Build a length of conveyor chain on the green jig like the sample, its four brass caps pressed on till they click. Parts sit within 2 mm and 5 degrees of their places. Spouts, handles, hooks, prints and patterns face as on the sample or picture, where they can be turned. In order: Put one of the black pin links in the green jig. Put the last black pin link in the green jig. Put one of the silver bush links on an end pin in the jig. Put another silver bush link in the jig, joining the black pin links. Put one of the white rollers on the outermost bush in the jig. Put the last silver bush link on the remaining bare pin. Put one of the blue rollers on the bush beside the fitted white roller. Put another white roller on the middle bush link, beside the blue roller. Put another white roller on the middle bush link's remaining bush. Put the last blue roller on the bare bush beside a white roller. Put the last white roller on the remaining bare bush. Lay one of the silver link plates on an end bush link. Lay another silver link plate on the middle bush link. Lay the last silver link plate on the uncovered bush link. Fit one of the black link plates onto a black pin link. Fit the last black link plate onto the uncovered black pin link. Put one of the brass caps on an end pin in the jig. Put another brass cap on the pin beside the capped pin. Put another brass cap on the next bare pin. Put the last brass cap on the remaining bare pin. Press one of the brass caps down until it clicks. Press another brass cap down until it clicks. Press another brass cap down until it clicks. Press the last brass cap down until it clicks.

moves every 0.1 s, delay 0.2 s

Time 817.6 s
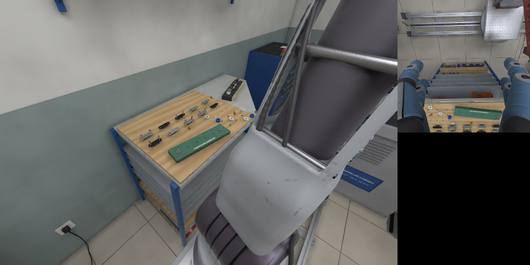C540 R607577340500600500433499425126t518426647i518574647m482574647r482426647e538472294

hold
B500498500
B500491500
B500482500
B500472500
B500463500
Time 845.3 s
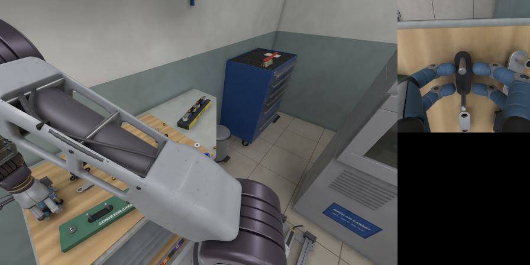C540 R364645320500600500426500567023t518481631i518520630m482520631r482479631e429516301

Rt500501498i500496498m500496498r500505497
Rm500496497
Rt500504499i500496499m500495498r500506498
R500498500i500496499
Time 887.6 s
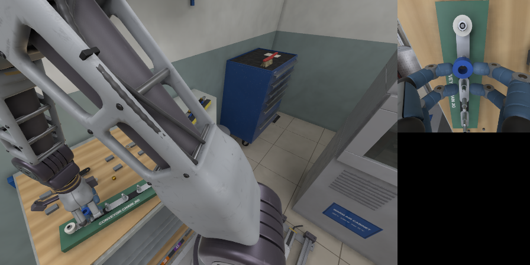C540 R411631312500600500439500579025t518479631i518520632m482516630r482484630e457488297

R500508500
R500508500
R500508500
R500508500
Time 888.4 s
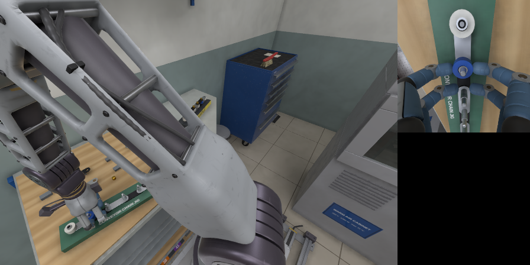C540 R411639312500600500439500579025t518479631i518520632m482516630r482484630e451492298

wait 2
Ri500496498
Ri500497499
R500500500t500501500i500499500
Rt500499500i500501500
R500499500m500501500r500499500
Rt500499500i500501500m500502500r500498500
R500499500t500499500i500501500
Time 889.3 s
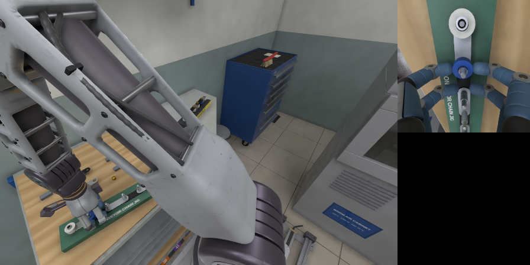C540 R411639312500600500439500579027t518477631i518521632m482517630r482484630e451493299

R500497500t500497500i500503500m500504500r500496500
R500490500t500494499i500506499m500508500r500492500
R501483502t500496499m500508500r500492500
R509482510
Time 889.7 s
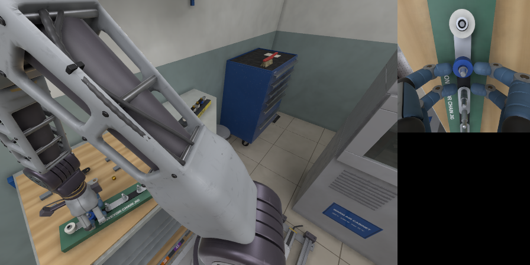C540 R411638312500600500439500579031t518476631i518523632m482519630r482481630e451492298

R519485520r500497500
R529489530
R536493538m500501500
R539497541t500501500
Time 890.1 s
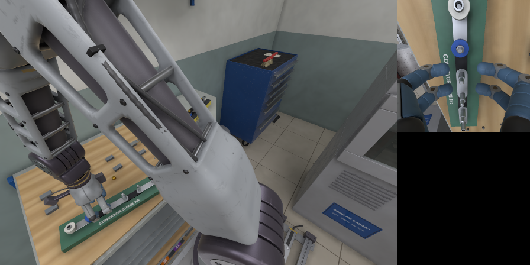C540 R418631319500600500439500579039t518472630i518527631m482526630r482474630e460486301

R539498541
R539499541
R539500541
R539500541
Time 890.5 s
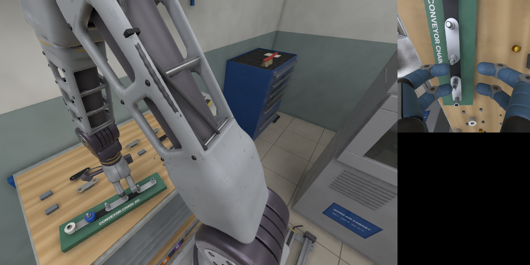C540 R435630337500600499439500579038t518473630i518527631m482527630r482473630e470484311

R539500541
R539500541
R539500541
R539500541
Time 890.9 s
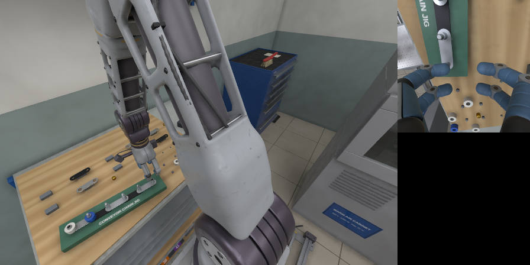C540 R450630352500600499439500579038t518473630i518527631m482527630r482473630e477484318

R539501541
R539500541
R539500541
R539501541
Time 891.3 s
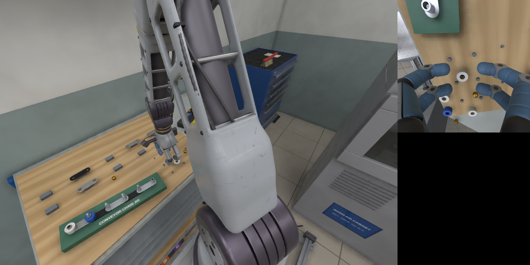C540 R469630371499600499439500579038t518473630i518527631m482527630r482473630e489486330

R539502541
R539504540
R538507540
R535513537
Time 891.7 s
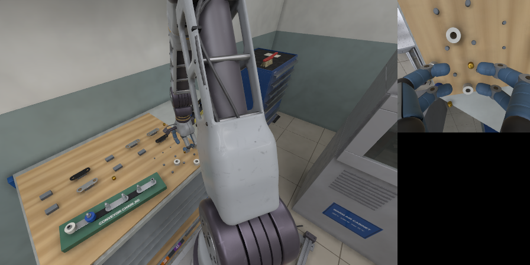C540 R483631387499600499439500579038t518473630i518527631m482527630r482473630e496488337

R530518532
R520521521
R511519510
R503512504
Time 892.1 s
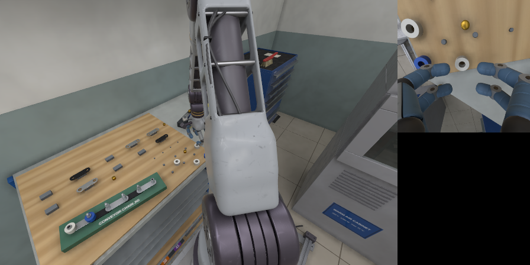C541 R497637401499600499439500579038t518473630i518527631m482527630r482473630e504495348

hold
hold
R500500499
R500501499
R500507497
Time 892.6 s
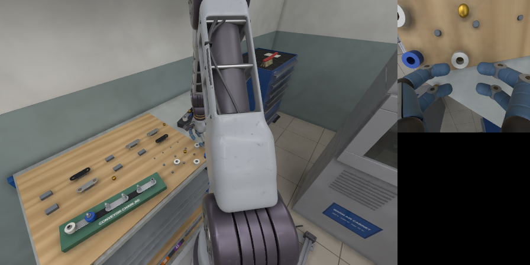C540 R499641403500600500439500579038t518473630i518527631m482527630r482473630e505499352

R499514495501500500500t500502500i500498500m500499500r500501500
R499516496t500505500i500495500m500495500r500505500
R499513498
R500507500i500495500m500495500r500505500
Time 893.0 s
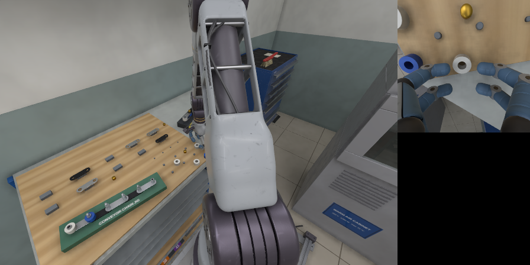C540 R499645401500600500439500579036t518474630i518527631m482527630r482474630e505501354

R500502500t500502500i500495500m500495500r500505500
Ri500495500m500496500
Rt500500501i500499500
Rt500501499i500496498m500497498r500503498
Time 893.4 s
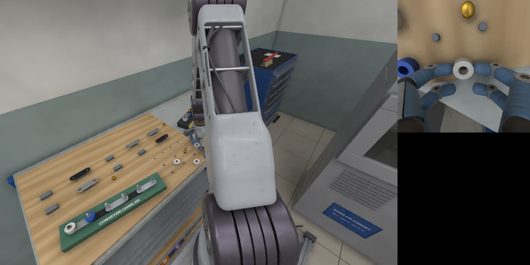C540 R499647401500600500439500579027t518478630i518521631m482520630r482480630e504503356

Rt500504497i500491495m500493496r500507496
R500499500t500507496i500487494m500490495r500510495
R500492500i500489495
R499483499t500509497i500487495m500493498r500508498
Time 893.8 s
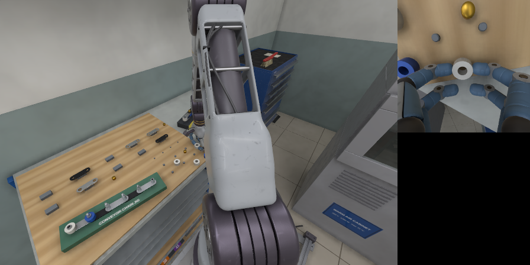C540 R499647401500600500439500579024t518479630i518519630m482513627r482487627e504502355

R495470495i500488496m500496500r500504500
R490462489t500507498i500490497m500500502r500500502
R482462481t500505498i500492497m500503502r500496502
R474469474t500504498i500494497m500505502r500495502
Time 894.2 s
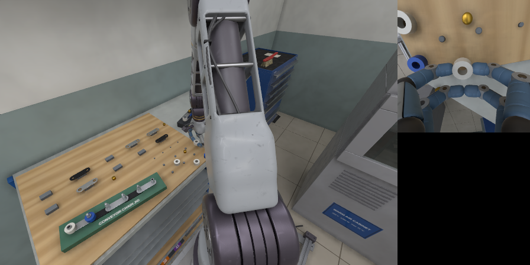C540 R496636399500600501439499579023t518479630i518519631m482508626r482493626e504495347

R467477466t500503498i500495498m500505502r500495502
R464485461t500503499i500496499m500505502r500496502
R462492459t500502499i500496499r500496502
R461496459i500497499m500503501
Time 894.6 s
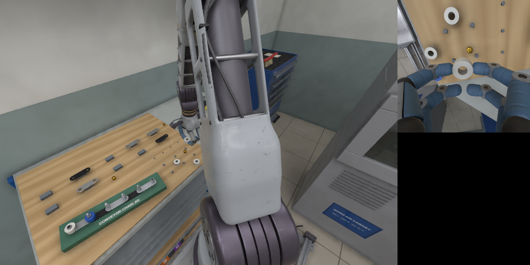C540 R485626388500600501439499579024t518479630i518519631m482512628r482488628e500487337

R461499458t500502499m500502501
R461500458m500502501r500498501
R461500458
R461500458t500502500i500497499
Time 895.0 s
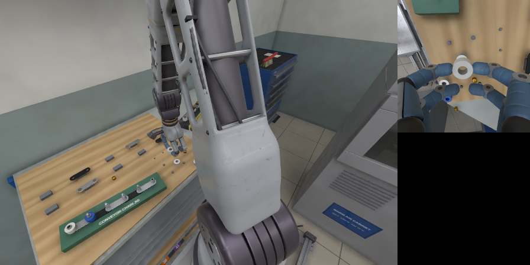C540 R469624370500600501439500579025t518478631i518520631m482515629r482485630e492482326

R461500458
R460500458t500502499
R460500458t500503499i500496499m500499500r500501500
R461500458i500496498r500501499
